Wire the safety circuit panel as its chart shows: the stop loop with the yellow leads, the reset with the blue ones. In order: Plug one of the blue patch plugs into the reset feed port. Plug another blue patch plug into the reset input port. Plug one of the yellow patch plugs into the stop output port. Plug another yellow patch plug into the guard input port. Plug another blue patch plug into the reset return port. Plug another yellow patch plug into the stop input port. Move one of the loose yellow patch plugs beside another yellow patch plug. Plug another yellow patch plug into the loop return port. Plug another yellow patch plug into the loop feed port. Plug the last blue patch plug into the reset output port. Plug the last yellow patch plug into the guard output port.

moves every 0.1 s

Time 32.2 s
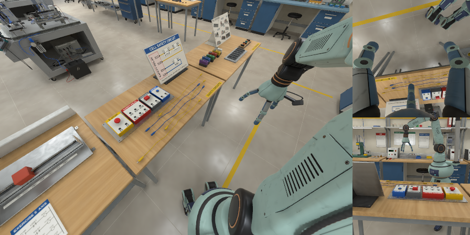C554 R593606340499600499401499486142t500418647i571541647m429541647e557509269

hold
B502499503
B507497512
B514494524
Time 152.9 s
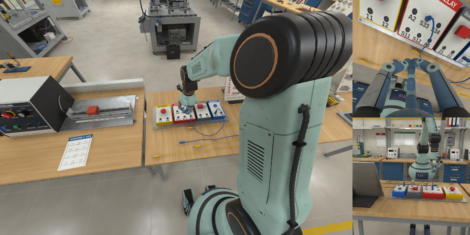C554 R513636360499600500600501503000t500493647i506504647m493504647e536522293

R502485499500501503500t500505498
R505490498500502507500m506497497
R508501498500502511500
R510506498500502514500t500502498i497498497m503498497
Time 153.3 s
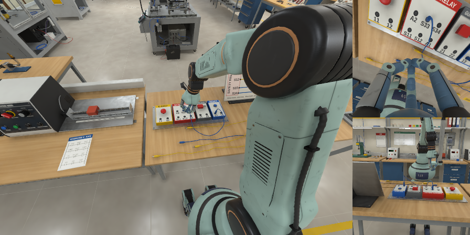C554 R515633359486599500599514500000t500493647i506504647m493504647e540520291

R511506497500503516500t500499499i500500499m500500499
R512505497500504517500t500487499i512507499m488507499
R512505496500504517500t500495500i505503500m495503500
R512513497501503517500t500486500i513507500m488507500
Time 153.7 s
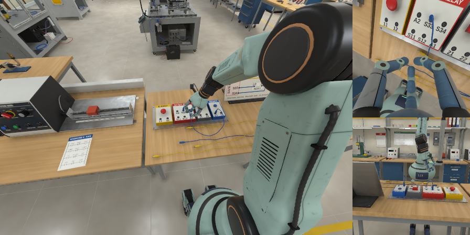C554 R519635358462592502592538495014t500485647i513508646m487508646e546519291

R512523497501503517500t500494500i504502500m496502500
R511533497501503516500t500485500i513508500m487508500
R510541497502503514500t500485500i514508500m486508500
R508541498502503512500
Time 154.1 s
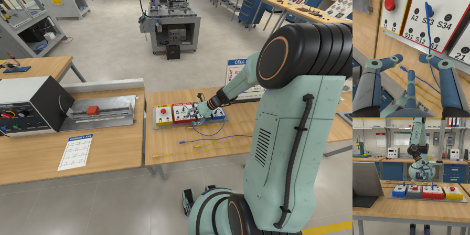C554 R523650357442581506581558492046t500468647i526515647m474515646e553527302

R506535498501502509500
R504527498501501506500
R503519499501501504500
R501510499
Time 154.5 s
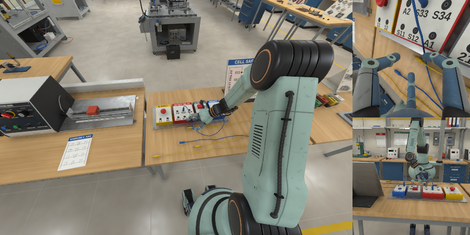C554 R525661356435576508575565491055t500465647i531518646m469518646e558536311

R501504499500500501500
R500501499
hold
Rt500505500i496498500m504498500
R499502500t500512500i490494500m510494500
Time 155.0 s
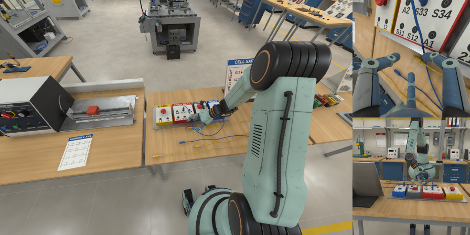C554 R525661356435576508575566491054t500465647i530518646m470518646e558537311

R498504500500501500500t500512500i490494500m510494500
R498505501t500505500i496498500m504498500
R498505500t500504498i495497498m505497498
R497505500t500503500i497498500m503498500
